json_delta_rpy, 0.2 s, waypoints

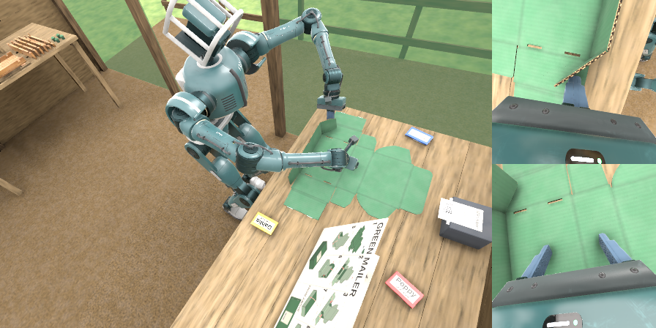R 594 15 818, 1 61 -80, 100 -2 0, 89. L 474 173 831, 19 -38 -91, -98 1 -21, 0. Base. Camera 707 -668 1744, -41 43 -80, 84 51 -16

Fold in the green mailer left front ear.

{"right": {"position": {"x": -2.0, "y": -1.9, "z": -16.8}, "rotation": {"roll": -1.5, "pitch": 0.1, "yaw": 0.8}, "grip": 0.82}, "left": {"position": {"x": 24.1, "y": -28.6, "z": 4.2}, "rotation": {"roll": 0.2, "pitch": 7.9, "yaw": 0.0}}, "base": {"forward": 0.0, "left": -0.1, "turn_left": 0.0}}
